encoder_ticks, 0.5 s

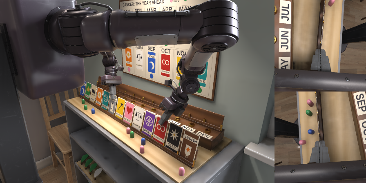R joints 97 59 -125 102 -51 25 -128, 407 -216 1002, -20 44 -88, 96 -9 -26, 0. L joints 96 42 -125 93 -49 31 -129, 441 153 1002, -27 -40 -88, -96 8 26, 0. Torso joints 892. Base. Camera -193 -675 1428, 66 66 -36, 70 -71 -2
3148,2715,627,3208,1465,2331,593,0,3145,2527,623,3106,1486,2396,585,0,892,0,0,2048

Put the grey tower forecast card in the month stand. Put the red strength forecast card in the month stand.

3201,2727,650,3225,1407,2361,605,0,3197,2536,638,3120,1441,2428,592,0,892,0,0,2048
